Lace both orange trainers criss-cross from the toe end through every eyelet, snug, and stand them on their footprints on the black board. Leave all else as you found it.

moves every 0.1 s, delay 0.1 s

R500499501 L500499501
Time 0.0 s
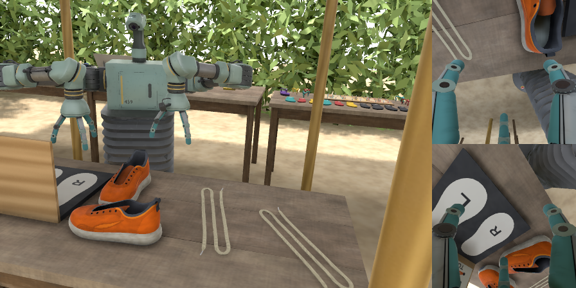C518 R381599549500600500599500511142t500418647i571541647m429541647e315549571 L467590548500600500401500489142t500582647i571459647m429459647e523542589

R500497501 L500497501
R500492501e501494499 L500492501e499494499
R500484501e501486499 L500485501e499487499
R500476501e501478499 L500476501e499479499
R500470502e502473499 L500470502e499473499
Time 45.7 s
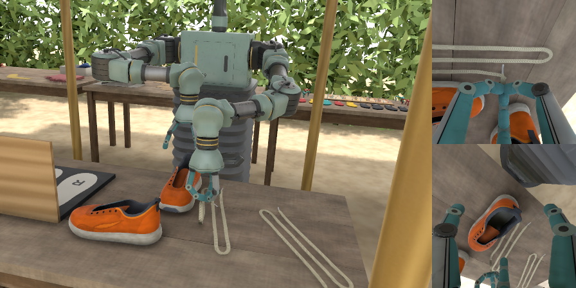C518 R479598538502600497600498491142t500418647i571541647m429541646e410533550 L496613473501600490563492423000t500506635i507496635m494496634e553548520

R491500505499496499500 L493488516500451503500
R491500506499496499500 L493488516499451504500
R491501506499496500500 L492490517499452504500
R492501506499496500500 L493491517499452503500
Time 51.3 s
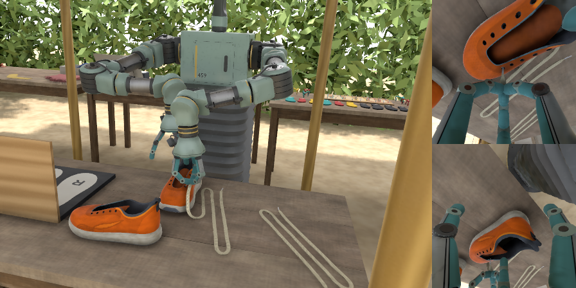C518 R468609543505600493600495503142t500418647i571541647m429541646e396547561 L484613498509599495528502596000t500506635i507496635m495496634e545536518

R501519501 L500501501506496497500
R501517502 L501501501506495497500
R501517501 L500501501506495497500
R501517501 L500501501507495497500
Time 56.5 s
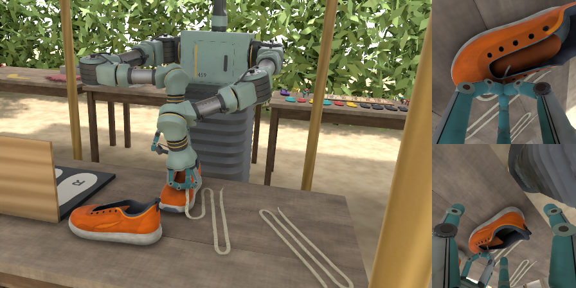C518 R469600544505600493600495508142t500418647i571541647m429540647e397538559 L482618501518596521510477597001t500508633i508496632m493496632e530541521

L501497501m496498501
L501493500i501499501
L501490499
L501487498
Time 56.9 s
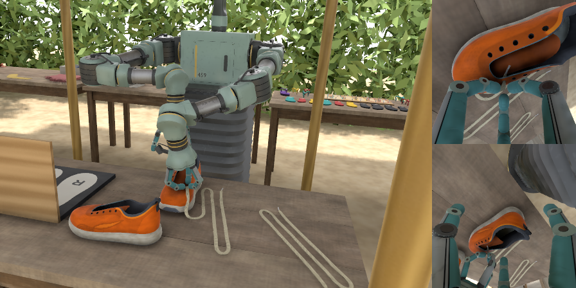C518 R469600544505600493600495508142t500418647i571541647m429540647e397538559 L482618501518596521510477597014t500515633i513492632m487492633e530540521

L502486498
L504478497
L507469497
L509461496
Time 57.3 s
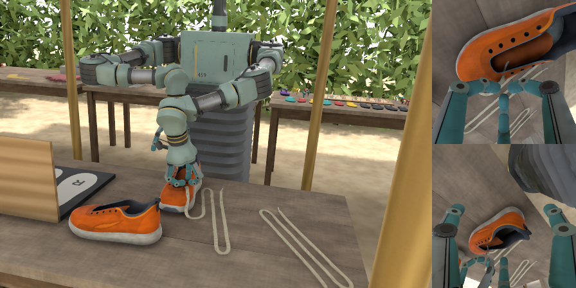C518 R469600544505600493600495508142t500418647i571541647m429540647e397538559 L482613500519596521510477597014t500515633i513492633m487492633e531538521

L510462497
L507472498
hold
hold
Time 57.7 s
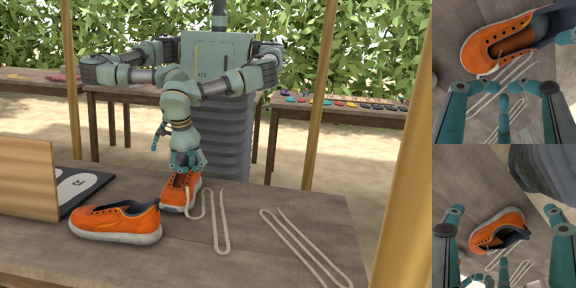C518 R469600544505600493600495508142t500418647i571541647m429540647e397538559 L484601498518596521510477597014t500515633i513492633m487492633e535529519

L501498501
hold
Lt500504500i504498500m496498500
Lt500513501i511494500m489494500
Lt500517502i518490504m483490504
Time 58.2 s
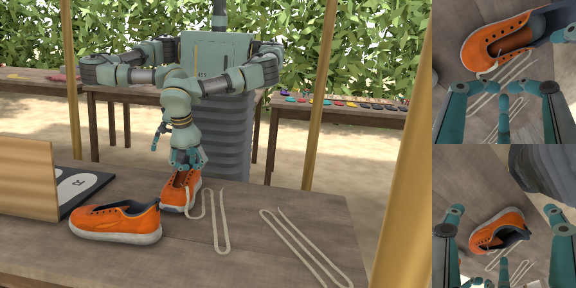C518 R469600544505600493600495508142t500418647i571541647m429540647e397538559 L485600498518596521510477597016t500516633i514492633m486492633e535529519

Lt500517509i518489512m482489512
Lt500524512i522487512m478487512
Lt500525510i523487508m477487508
Lt500528504i525486503m475486503
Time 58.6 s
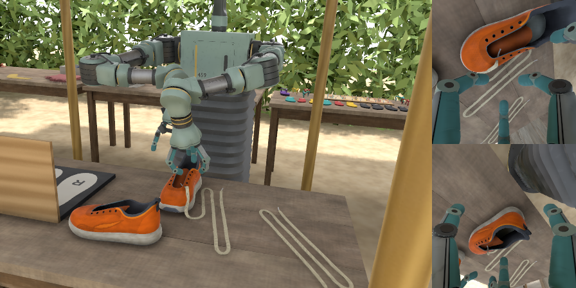C518 R469600544505600493600495508142t500418647i571541647m429540647e397538559 L485600498518596521510477597065t500539642i535479643m465479644e535529519

Lt500528501i525486501m476486501
Lt500523500i521488500m479488500
hold
R497499500 L503498502500502500500t500506500
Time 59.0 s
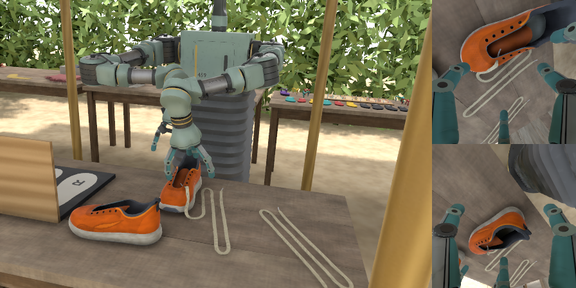C518 R469600544505600493600495508142t500418647i571541647m429540647e397538559 L485600498518596521510477597136t500575647i566462647m434462647e535529519

R481499492500501498500 L512497507499510501500t500504500
R463499483501502496500e465511529 L523496513498518502500t500502500
R451500473501503494500 L530495521497525502500
R448500467501503493500 L529495527498527502500t500499500
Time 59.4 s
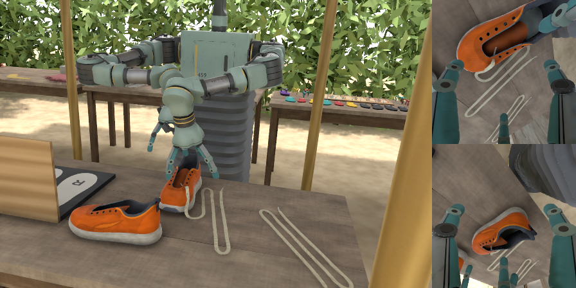C518 R464600542507600493600494507142t500418647i571541647m429540647e392539562 L488600499520596519519478596142t500583647i572459647m429459647e539528518

R454500459501503493500 L522496532498528501500
R461500452501503494500 L513497536499528500500
R476501446501503494500 L502498537499528499500
R489501442501504494500 L492499537499528499500
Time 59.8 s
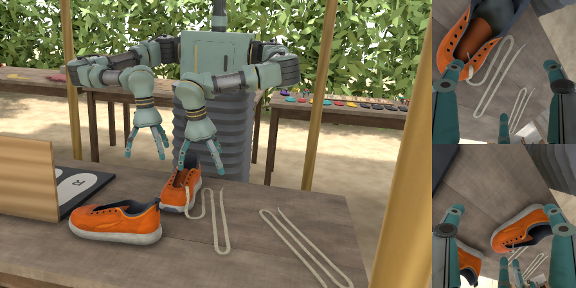C518 R448601529515599494599485504142t500418647i571541647m429540647e382543573 L496599509522597509549481585142t500582647i571459647m429459647e551527517

R506500441501504494500 L483500535499528498500
R518500442501503494500 L478500534499528498500
R528500445501503494500 L475500531500528497500
R535500448501503494500 L473500529500528497500e463508505
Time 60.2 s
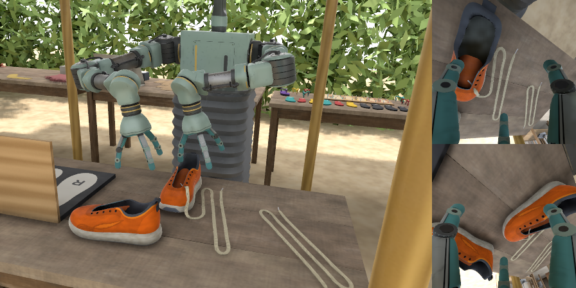C518 R446601509522597496598478499142t500418647i571541647m429540647e389544566 L492599520525597499574481565142t500582647i571459647m429459647e546527517

R540499451501504494500 L471501528500528496500
R542501456501503494500 L472503526500526496500
R532512471 L480514518500518497500
R519526486499501498500 L491526508500510498500
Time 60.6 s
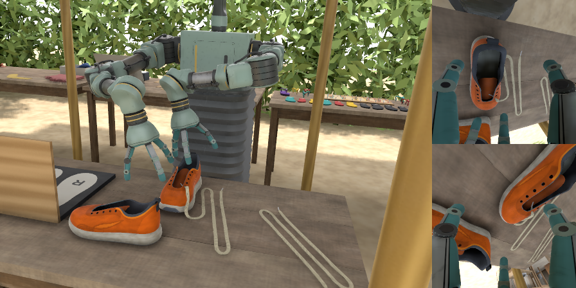C518 R458602491529596497595471495142t500418647i571541647m429540647e406545555 L482600529528596490590477538142t500582647i571459647m429459647e533528519

R508536498499501500500 L499536501e497538505
R504538502 L502538500
R502529502 L503530500
R502519502 L503519500
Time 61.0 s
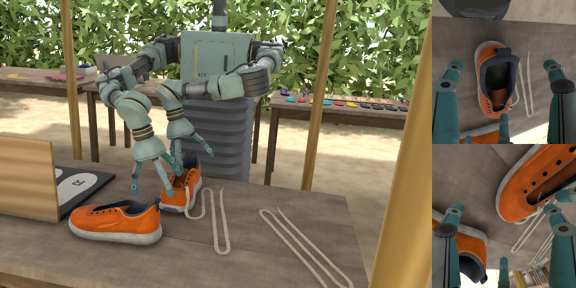C518 R463612487531595497595469495142t500418647i571541647m429540647e414551553 L480610531529595488592475530142t500582647i571459647m429459647e529538521

R502510501 L502511500
R502507502 L502508501
R502507501 L502508501
R502507501 L502507501
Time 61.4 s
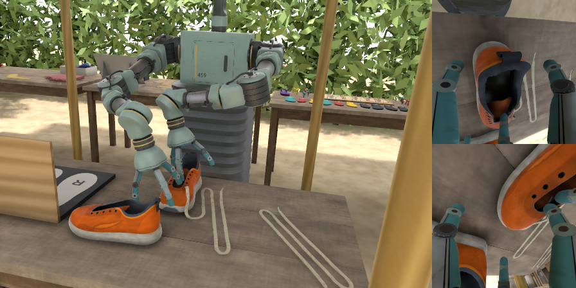C518 R463618488531595496595469494142t500418647i571541647m429540647e415555553 L481616531529595488592476530142t500582647i571459647m429459647e530543522

R503507501 L502507500
R503506501 L504506500
R504506501 L505506500
R504505500 L505506500
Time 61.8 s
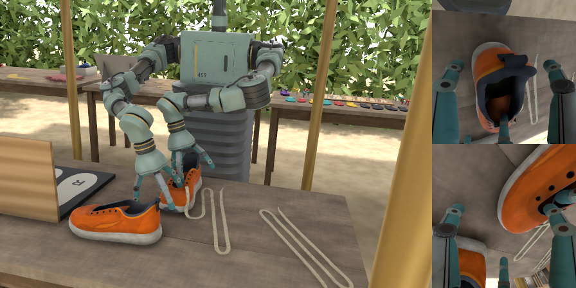C518 R464621487531595496595469494142t500418647i571541647m429540647e416556554 L481619531529595488592476530142t500582647i571459647m429459647e530545522

Lm501501500
hold
hold
Lm502502501
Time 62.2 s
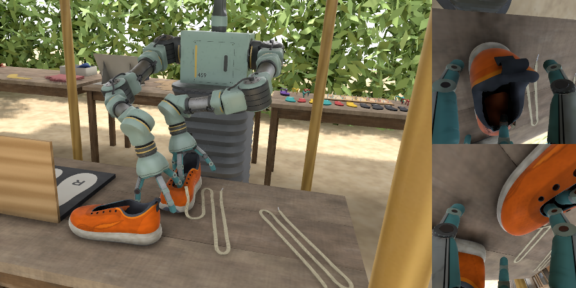C518 R465623487531595496595469494142t500418647i571541646m429540647e418557553 L482621531529595487592476530142t500582647i571459647m428458646e531546522

hold
Lm503502501
R502499502 L501500499
R502500502 L501501498m503503502
R502501503 L501501497m503503502
R501501503 L501502497
R501501503 L501502497
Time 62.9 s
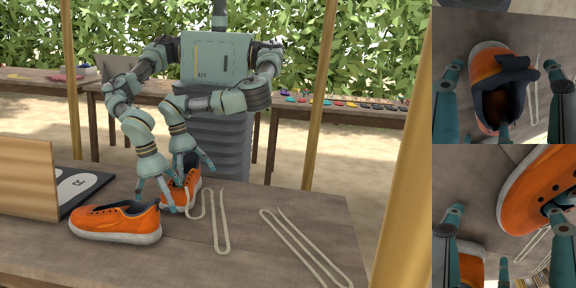C518 R465623487531595496595469494142t500418647i571541646m429540647e418557553 L482621530529595487593476530142t500582647i571459647m429459647e531547522

R501501503 L501502497
R502500504 L501501496
R502500505 L501500495m500499500
R502500505 Lm499499500
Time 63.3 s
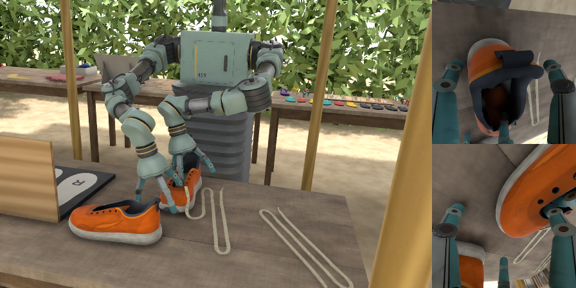C518 R465623488531595496595469494142t500418647i570541647m429540647e418558554 L482621529528595487593476530142t500582647i571459647m431461648e531547523

R501499503 L501500497501499500500m498498499
R501497502500500501500 L501499498m496497499
R500495502500500502500i502499500 L501497499502499502500m495496498
R499494502500500504500i503499500 L500496500502499503500m494495497
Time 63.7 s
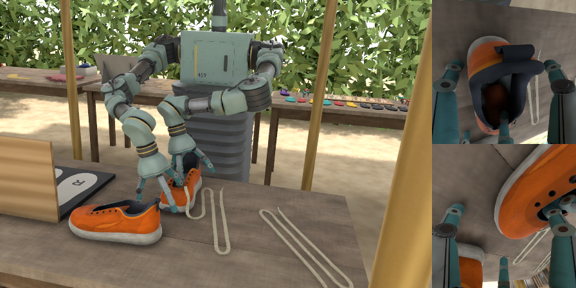C518 R465623489531595497595469494142t500418647i569541647m429540647e417558554 L481621528528595487593477530142t500582647i571459647m434462649e531547523

R498494502500500505500 L499496500502500505500m493495497
R497494503501500506500i505499499 L498496500502500505500m492494496
R497494503501499506500 L498497501502500506500m492493496
R497494503501499506500i505499498 L497496501502500506500
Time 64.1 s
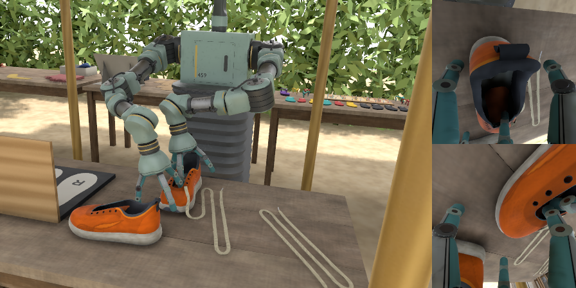C518 R465622489526596497596474493142t500418647i568541648m429540647e417556553 L481620529524596488593480530142t500582647i571459647m432463648e534547522

R497495503501499506500i506499498 L497496501502500506500m493491495
R497494504501499506500i508499497 L497495501502501506500m493491495
R498493504501499507500 L496494501502501507500
R498492504502499507500i509500496 L497493501502501507500m493491496
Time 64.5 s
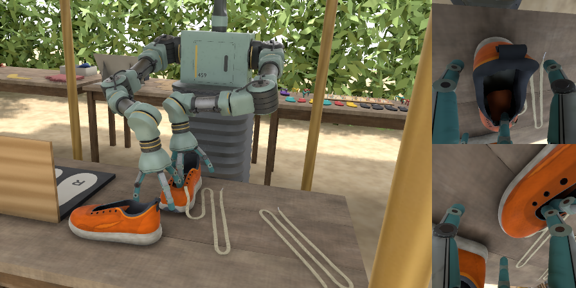C518 R463620490519598499598480493142t500418647i567540648m429540647e418554552 L480619529518598491594486530142t500582647i571459647m430461647e537548521

R499492504502499507500i510501496 L497492501501501507500m493491496e514507500
R499490504501499506500i511502495 L498491500501500506500m494492495e510505500
R500489504i512503495 L498489500m493493495e507500499
R501487504i512504494 L498487500500500502500e502497499
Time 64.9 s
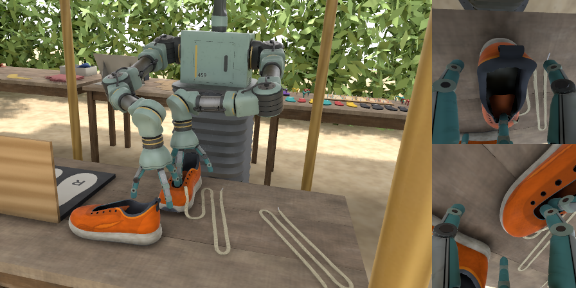C518 R462618490512599501599488493142t500418647i567538648m429540647e419551550 L479618530510599493595493529142t500582647i571459647m430458647e541550521

R500487504i513505494 L498486500e501494498
R501486503501500501500i513506494 L499486499e501493498
R501486503i514507494 L499486499500500501500m491495495
R500484504i514507493 L498483500m490495495
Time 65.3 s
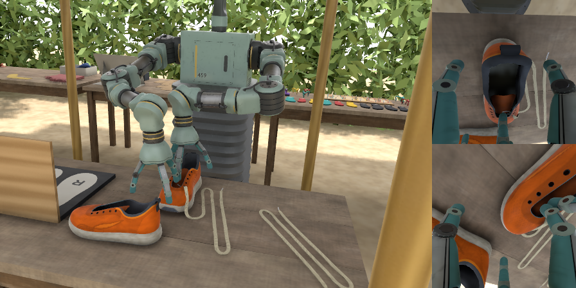C518 R461614490510600501599490493142t500418647i568537648m429540647e418548550 L478614530508599493595494529142t500582647i571459647m431458647e542548521

R499481506i514507493 L496480501
R497478506i514507493 L495478502m489494494
R497478506i514507492 L494478502
R499484506i515507492 L496484501
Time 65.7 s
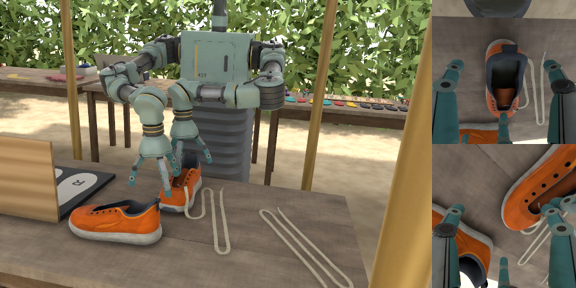C518 R460609491509600501599492493142t500418647i569539648m429540647e417545550 L478609531508600494595495529142t500582647i571459647m430459647e541543520

Lm489493494
Ri515507492
Lm489492494
R502498503i516507492
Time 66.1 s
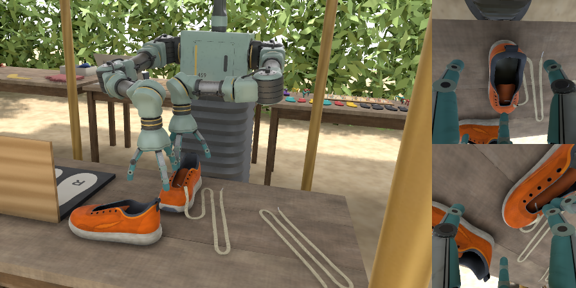C518 R459605492509600501599492493142t500418647i569540647m429540647e415543550 L477605532508600494595495529142t500582647i571459647m430460647e540540519

R502499502500499498500i516507491 L500499498499501499500
R504508499499499492500 L502507498498501494500m489491493
R505519495498500486500 L505516497497501487500m489491493
R506527491497501481500i516507491 L507523497496501482500
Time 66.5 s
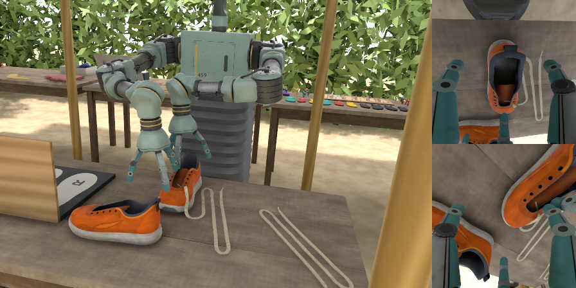C518 R460607491512599500599488493142t500418647i570541647m429540647e415544550 L477606532511599492595492529142t500582647i571459647m429460647e539540519

R505529490496501480500 L507524497495501481500m490492494
R504523493497501485500 L505519498496501486500
R503516497 L504513499m493494496
R504510500i509505495 L502509500m495495497
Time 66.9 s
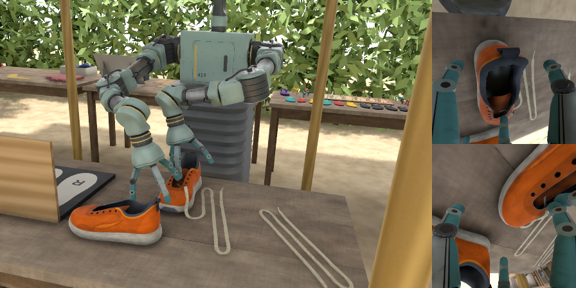C518 R461616487531595496595469493142t500418647i577543644m429540647e414554554 L480614531529595487592475529142t500582647i571459647m425456644e529540522

R505508502i507504496 L503507499m496496498
R504508502i505503497 L502507499m497497498
R503507502i503503498 L501507499m498497498e502512502
R504506501i502502499 L502507499m498497498e503513502
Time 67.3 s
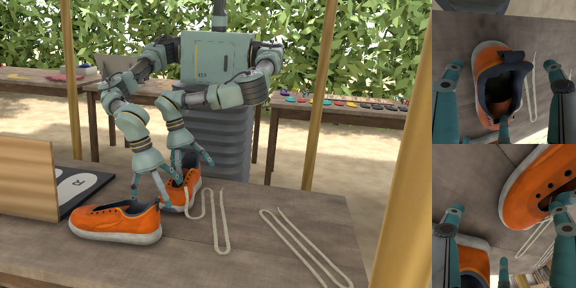C518 R462619487532595496594467493142t500418647i578544643m429540647e414556554 L481617530530594487592474529142t500582647i571459647m426457645e528542522

R505505501i501501500 L503506499
R506505500i501500500 L504505499m499498499
R505505501i499499500 L505505499
R504504501i499499500 L504504500m499499499
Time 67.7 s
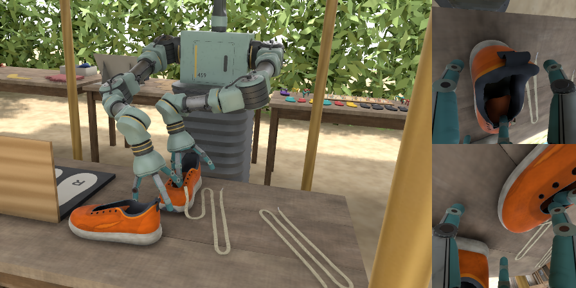C518 R463622487533594496594467493142t500418647i577544644m429540647e416558554 L481620530530594487592475529142t500582647i571459647m427456645e529545523

Ri498499501 Lm499500499
Ri498499501 Lm500501500
Ri497499501 Lm500502501
Ri496498502 Lm501503501
Lm502503502
R501499501i497498502 L501500499m503504502
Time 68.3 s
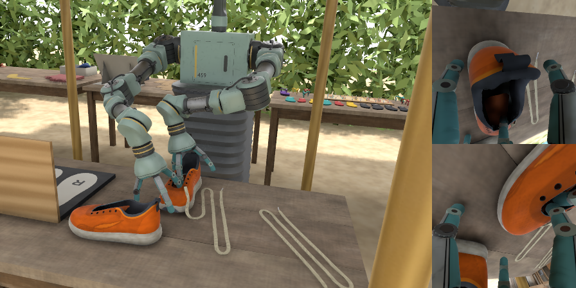C518 R464623487533594496594467493142t500418647i573542645m429540647e417558554 L482621530530594486592475529142t500582647i571459647m426456645e530546523

R501500501i496498502 L501501498
R501501501 L501501497m503504502
R501501502 L501502496m503504502
R501501502i496498502 L500502496m503503502
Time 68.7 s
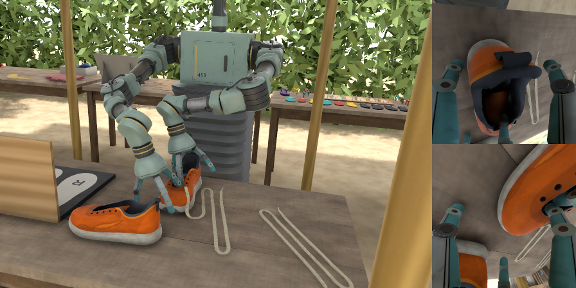C518 R464623487533594496594467493142t500418647i573542646m429540647e417558554 L482621529530594486592475529142t500582647i571459647m427458646e530546523

R501501502 L500502496m503502501
R502501503i496497501 L500501496
R502500505 L500500496
L500500496m502499500
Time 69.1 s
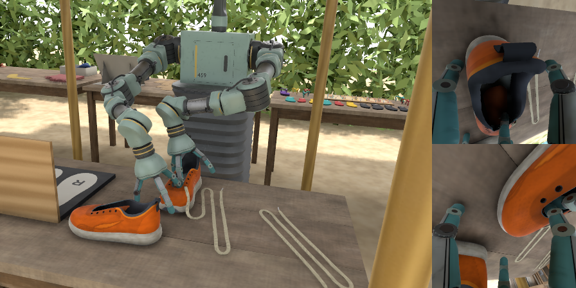C518 R464624487533594496594467493142t500418647i571542647m429540647e417559554 L481622528530594486592475529142t500582647i571459647m430461647e530547523

R501500504499500501500 Lm500498500
R500498502499500502500 L500498499501500501500m499497500
R500497502500500503500i501499500 L500497500502500502500m498495499
R499495502500500505500i502498500 L500496501502500504500m497495498
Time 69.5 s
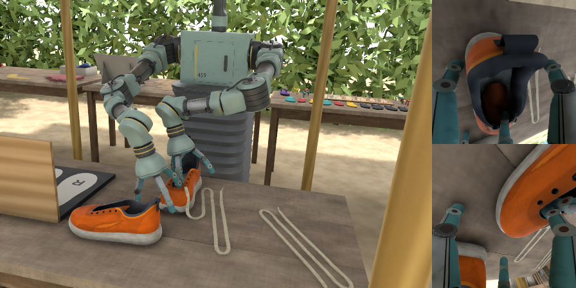C518 R464623488533594496594467493142t500418647i567541647m429540647e416559555 L481621527530594486592475529142t500582647i571459647m432463648e530547523

R498494503500500506500i503498500 L498496501502500505500m496494498
R497494503500499507500 L497496502502500506500m496493497
R496495504501499507500i504498500 L497496502503501506500m495492497
R496495504501499507500i505498499 L496496502502501507500m495492497
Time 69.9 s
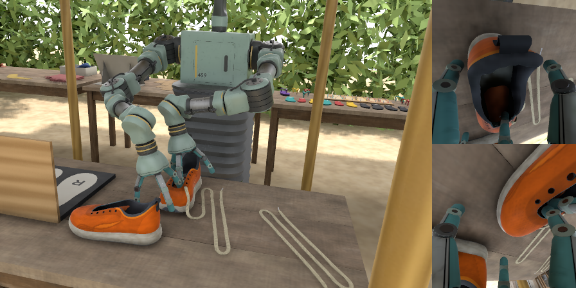C518 R464622488527596496596473492142t500418647i567541648m429540647e417557554 L481620527525596488593479529142t500582647i571459647m431463648e533547522

R496495504502499507500i507498499 L496495502502501507500m495492497
R497494504501499507500i508498498 L496495501502501507500m495492497
R498493504502499508500 L496494501502501507500m495492496
R498493504501499508500i509499497 L497493501502501508500m494492496
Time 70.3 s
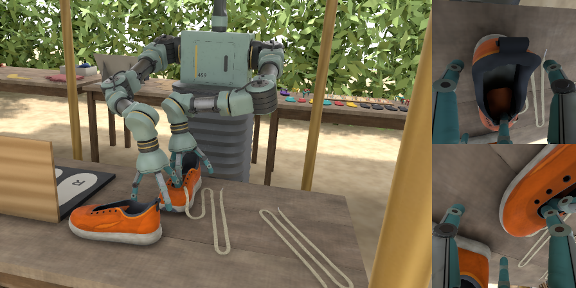C518 R462620489520598499598480492142t500418647i567540649m429540647e418554552 L479620528518598490595486528142t500582647i571459647m431460648e537548522

R499492503501499507500i510500496 L498492501501500508500m494492495
R499491504501499505500i510501495 L498490501501500506500m494493495
R500488504501499503500i511502495 L498488501m492493495
R500487504i511503495 L498487501500501502500
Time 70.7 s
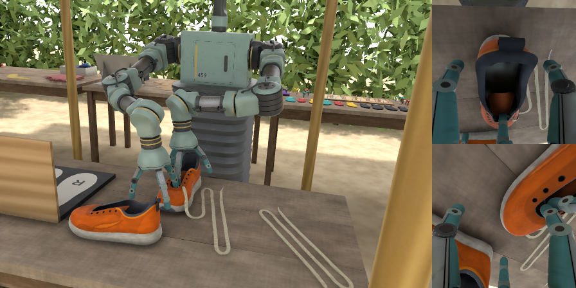C518 R461618489512599500599488492142t500418647i568538648m429540647e419552551 L478618528510599493596493528142t500582647i571459647m432458647e541549521

R501486503500499501500i512504495 L498486500m490495496
R501487503i512505495 L499486499
R501486503500500501500i512506494 L499485499500500501500m490496495e500496499
R500483504i512506494 L498483500
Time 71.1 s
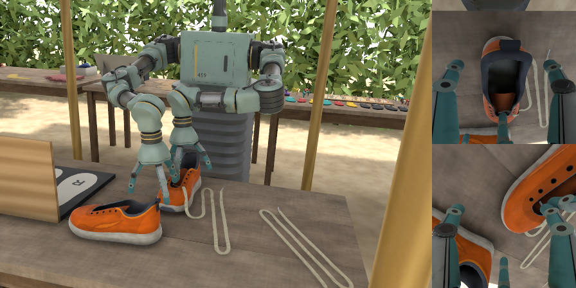C518 R460614490510600501599490492142t500418647i569537648m429540647e419549550 L478614529508599493596494527142t500582647i571459647m432458648e541547520

R498480506i513506493 L496480501m489495494
R497478507i513506493 L495478502m489495494
R497479507i514507493 L494478502m489495494
R499484505i514506493 L496484502m488494494
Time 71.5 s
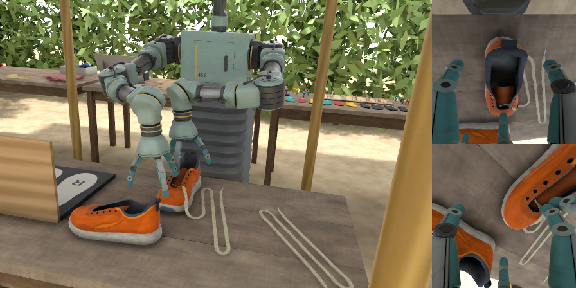C518 R459609490509600500599491491142t500418647i569539647m429540647e416546550 L477609530507600494596495527142t500582647i571459647m431459647e541543520

R500491504i514506493 L498490500
Ri514506493 Lm488492494
hold
Ri515506493 Lm488492494
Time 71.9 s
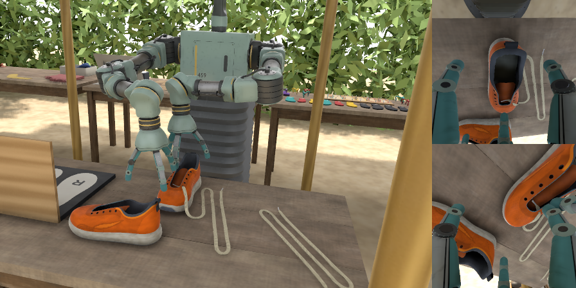C518 R458605491509600500599491491142t500418647i569541647m429540647e415544550 L476605531508600494596494527142t500582647i571459647m430460647e540540519

R503500503501499498500i515506492 L500499498499500499500
R504508500499500492500 L502507499498501493500m488492493
R505519497497500485500i516505492 L505516500496501486500
R505527494496501480500i516506492 L507523501495501481500
R504530494495501479500i515506492 L507524501494501480500m490492494
